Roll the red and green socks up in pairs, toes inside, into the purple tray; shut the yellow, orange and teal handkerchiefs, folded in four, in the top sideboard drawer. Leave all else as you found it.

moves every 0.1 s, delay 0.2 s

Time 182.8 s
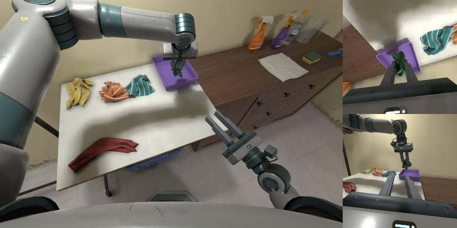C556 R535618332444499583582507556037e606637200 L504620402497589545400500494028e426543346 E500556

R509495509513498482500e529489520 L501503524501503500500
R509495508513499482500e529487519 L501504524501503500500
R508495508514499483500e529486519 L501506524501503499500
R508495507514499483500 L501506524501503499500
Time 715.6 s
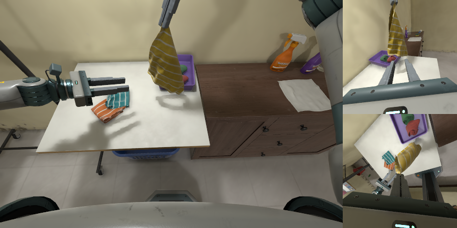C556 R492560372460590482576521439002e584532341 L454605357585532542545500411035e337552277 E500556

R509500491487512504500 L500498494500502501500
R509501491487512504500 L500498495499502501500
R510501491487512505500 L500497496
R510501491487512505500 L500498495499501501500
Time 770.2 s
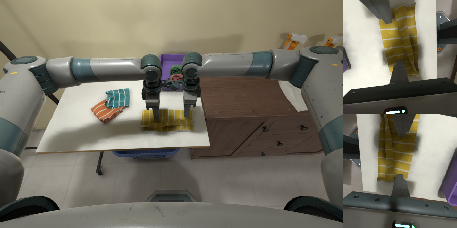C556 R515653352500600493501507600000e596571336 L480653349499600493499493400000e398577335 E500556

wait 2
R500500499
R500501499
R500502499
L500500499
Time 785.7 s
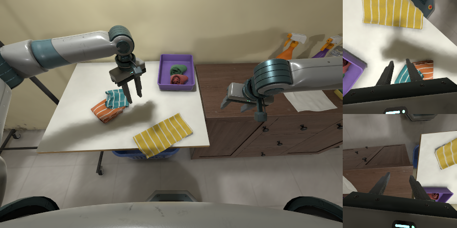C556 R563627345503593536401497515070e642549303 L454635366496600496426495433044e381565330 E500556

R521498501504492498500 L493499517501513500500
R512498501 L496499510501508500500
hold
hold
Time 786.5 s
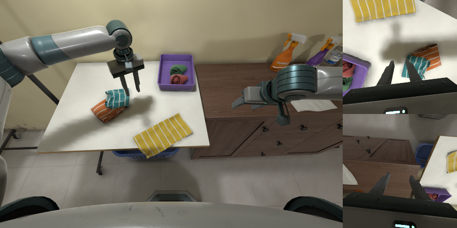C556 R571627346501591542400499504070e650550291 L452634373496600497415495448041e382564330 E500556

hold
B497494500
B492484500
B486473501
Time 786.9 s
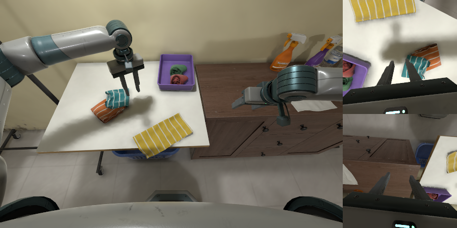C556 R572627346501591542400499504070e651550291 L452635373497600497415496448041e382564330 E500556

B480463500
B476455500
B473449500
B471445501
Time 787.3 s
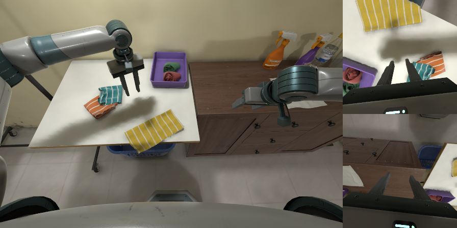C556 R572627346501591542400499504070e651550291 L452634373496600497415496448041e382564330 E500556

B471444501
B472446500
B473449500
B476455500
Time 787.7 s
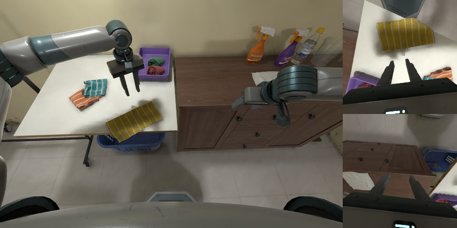C556 R571627346501591542400499504070e650550292 L452634373496600497415495448041e381564330 E500556

B480462500
B485472500
B491483500
hold
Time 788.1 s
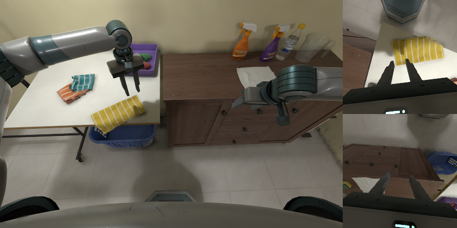C556 R571627347500591542400498504070e648550293 L451634374496600498415495448041e380564331 E500556

hold
hold
hold
hold
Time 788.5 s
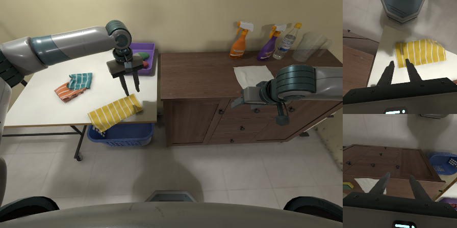C556 R571627346501591542400499504070e650550292 L452635373496600497415495448041e382564330 E500556

hold
hold
hold
hold
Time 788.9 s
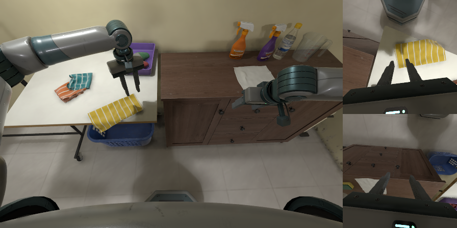C556 R571627346501591542400499504070e650550291 L452634373496600498415495448041e382564330 E500556

hold
hold
L500505499
L500512499
L500521499
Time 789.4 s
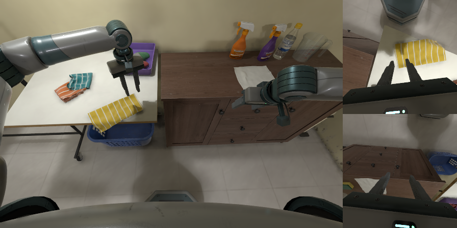C556 R571627346501591542400499504070e650550291 L452634373496600497415495448041e382564330 E500556

L501527499
L501532499500501500500
L501533499
L501528499
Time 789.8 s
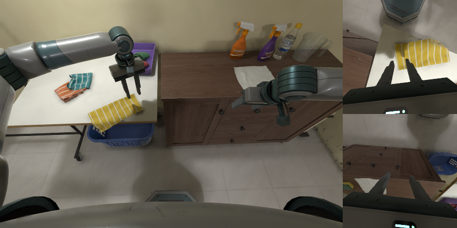C556 R571627346501591542400499504070e650550291 L452642373496600497415495448041e383569330 E500556

L501521498
L500512499
hold
hold
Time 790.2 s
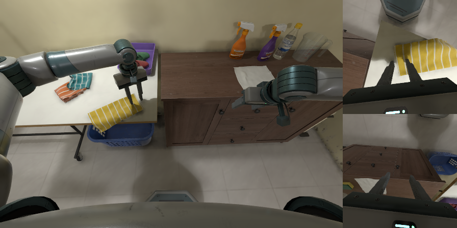C556 R571627346501591542400499504070e650550291 L453652373496600497414495449041e384574329 E500556

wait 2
L500501499
L500503499
L500502499
hold
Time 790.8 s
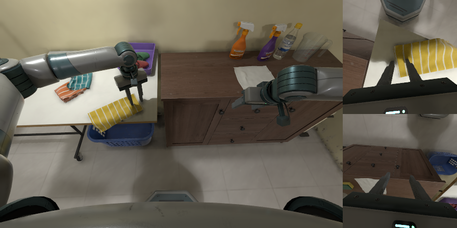C556 R571627346501591542400499504070e650550291 L453653373496600497414495449041e384574329 E500556

L499499499
L499500499
hold
L499501499
L497501498
L495501497500500500490
L493501495
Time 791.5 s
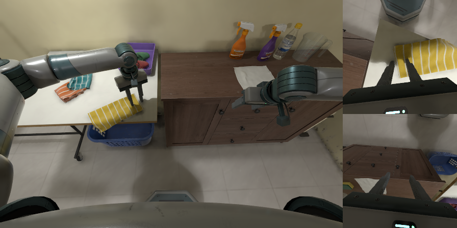C556 R571627346501591542400499504070e650550292 L453654373496600498414496449041e384574329 E500556

L492501495500500500490
L492501494
L492501495500500500490
L492501495
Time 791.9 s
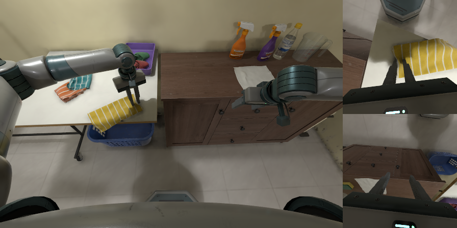C556 R571627346501591542400499504070e650550291 L451654372496600498414496449020e382574328 E500556

L493501495500500500495
L495501496500500500495
hold
hold
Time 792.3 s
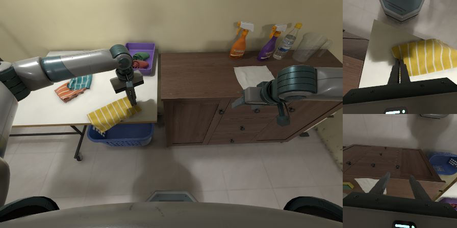C556 R571627346501591542400499504070e650550292 L448654371496600498414496449004e380574327 E500556

hold
hold
hold
L499502498
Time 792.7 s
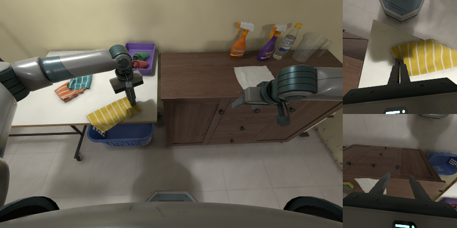C556 R571627346501591542400499504070e650550292 L448654371496600498414496449004e380574327 E500556

hold
hold
L499501498
hold
hold
L499502498
hold
L499501498
hold
hold
L499502498
hold
L499501498
hold
hold
L499502498
hold
hold
L499501498
hold
hold
L499502498
hold
L499501498
hold
hold
L499502498
hold
hold
L499501498
hold
hold
L499502498
hold
hold
L499501498
hold
hold
L499502498
hold
hold
L499501498
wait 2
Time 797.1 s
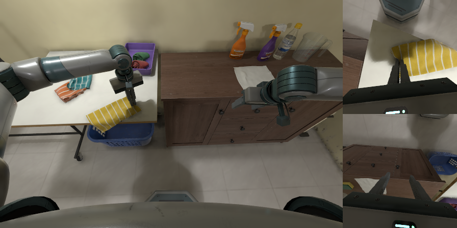C556 R571627346501591542400499504070e650550292 L448654371496600498414496449004e379574327 E500556

L498497498501500498500
L495493496502500496500
L492487494504500494500
L491483493505500492500
L490480493505500490500
L490479493505500490500
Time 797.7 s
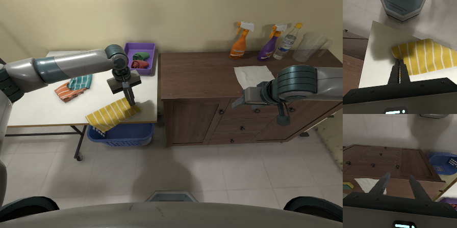C556 R571627346501591542400499504070e650550291 L447651369501600501414502449004e373573322 E500556

L491482494505500491500
L494486495504500493500
L496491497
hold
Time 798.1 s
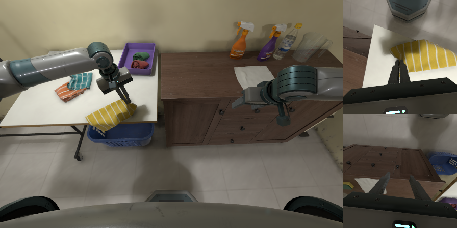C556 R572627346501591542400499504070e650550291 L444645368512599507415514449004e364572315 E500556

hold
hold
L497495497501500498500
L493491494502500496500
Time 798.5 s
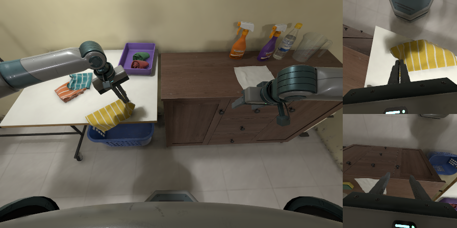C556 R571627347501591542400499504070e650550291 L443643367515599508415517450004e363571314 E500556

L488486491504500493500
L484483489506500491500
L481483487507500490500
L479484486507500489500
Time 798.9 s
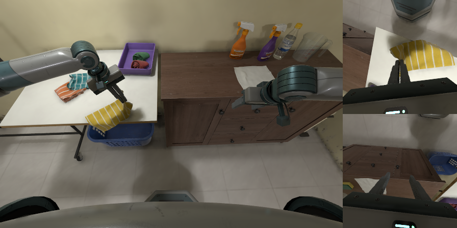C556 R571627346501591542400499504070e650550291 L440639365521597513417525450004e356570307 E500556

L478488485506500488500
L477491485507500488500
L477496484507500487500
L477499484508500487500
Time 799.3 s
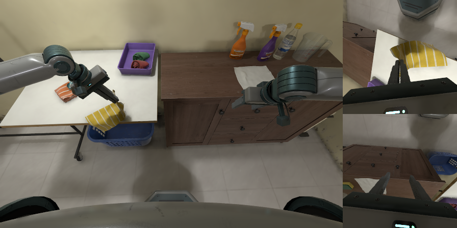C556 R572627347501591542400499504070e650550292 L432635360534592520421540453004e345568291 E500556

L477502484507500487500
L477505485507500488500
L478508485507500488500
L478510486507500488500
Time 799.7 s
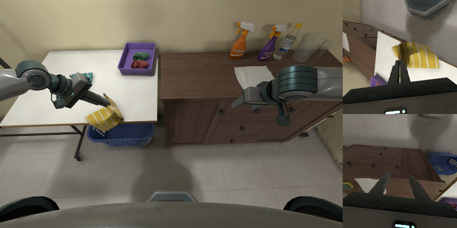C556 R572627347501591542400499504070e650550292 L424635355548583528428555457004e337566273 E500556

L478512486507500489500
L479513487506500490500
L483512489505500492500
L488510492504500494500
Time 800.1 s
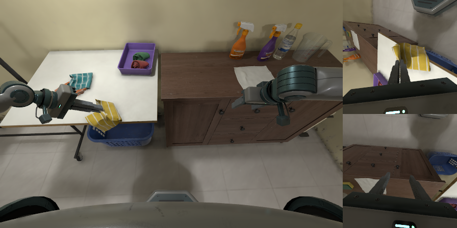C556 R572627347501591542400499504070e650550292 L417640351558574534437568462004e333563260 E500556

L493506495
hold
hold
hold
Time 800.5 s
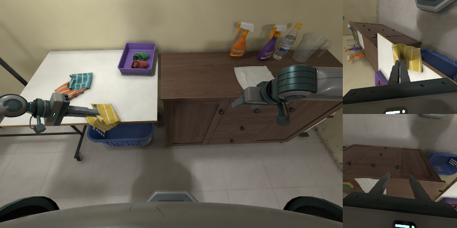C556 R572627347501591542400499504070e650550292 L413643349562569537440572465004e332562257 E500556

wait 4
L502499499
hold
hold
hold
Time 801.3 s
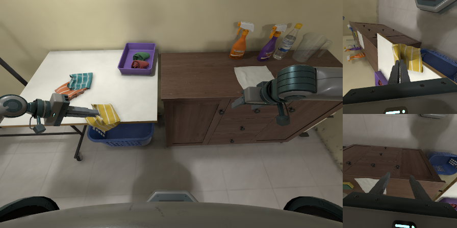C556 R572627347501591542400499504070e650550292 L413643349562569537440572465004e332562257 E500556

R491498501499503501503
R480496503497506503495
R465493505494509504500
R454492507493512506500
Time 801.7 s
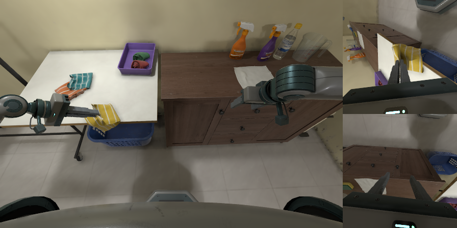C556 R567626348501592540400497508065e648550296 L413643349562569537440572465004e332562257 E500556

R447491508492514506497
R444492508491515507494
R443493507491516507500e451493549 L500498499
R443494507491516507497e451495544
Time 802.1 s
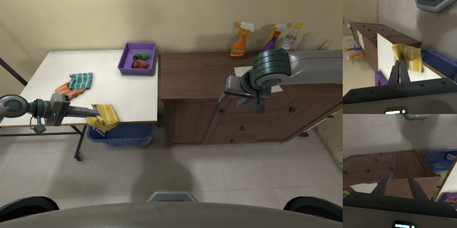C556 R552624350500595532403492523059e635548313 L414643349562569537440572465004e332562257 E500556

R444494506492516507500
R444495506491515507497
R443496506492515508500
R443497505491515508497
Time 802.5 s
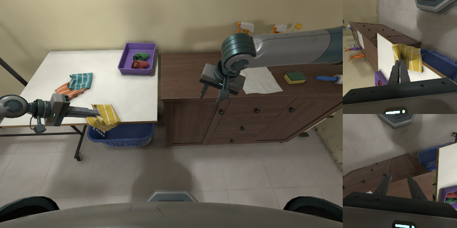C556 R529622353497598520411488545053e618547328 L414643349562569537440572465004e332562256 E500556

R442498504492515508500
R442498504492515507497
R442499504492515507500
R443500504492515507497e454507518 L501499499
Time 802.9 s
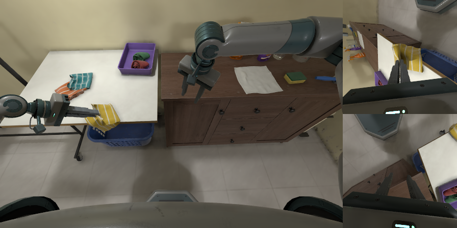C556 R511622355492599512421486560047e601550337 L414643349562569537440572465004e332562256 E500556

R443501504492514507500 Le500500502
R443502504493514507497
R442503504493514507500
R442505503493514507497
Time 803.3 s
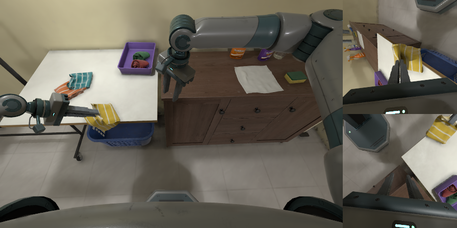C556 R491622357486599504434488574041e585551342 L414642349562569537440572465004e332561256 E500556

R442505503493514507500
R443506503493514507497
R443507503493514507500
R442508502493514507497
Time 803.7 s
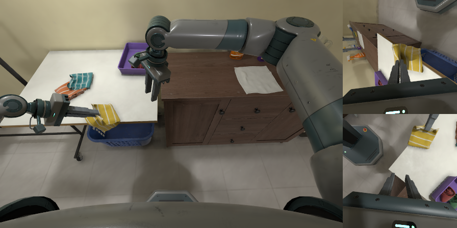C556 R471624358479598498448491585035e569557345 L414643349562569537440572465004e332561256 E500556

R442509502493514507500
R443511501492514507500e455517497
R444512501493514507500
R445515500494512506500
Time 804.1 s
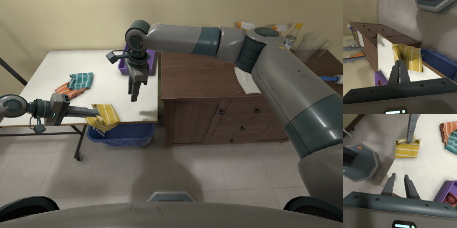C556 R450628359470595492464496593032e553564345 L414643349562569537440572465004e333561257 E500556

R449522497497508505500
R455528495499504503503
R465528494
R474523494501500501495
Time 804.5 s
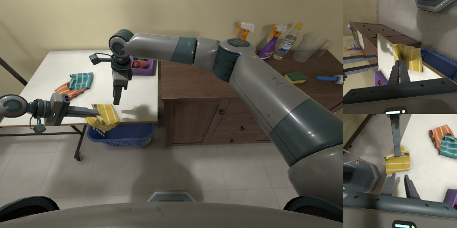C556 R432635359464593490475501597035e538570342 L414643349562569537440572465004e333561257 E500556

R486514496
hold
R500501500
hold
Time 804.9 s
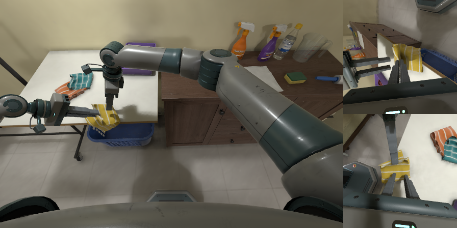C556 R425641358464593490475500597030e531574340 L414643349562569537440572465004e333561257 E500556

hold
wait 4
R502498498
hold
hold
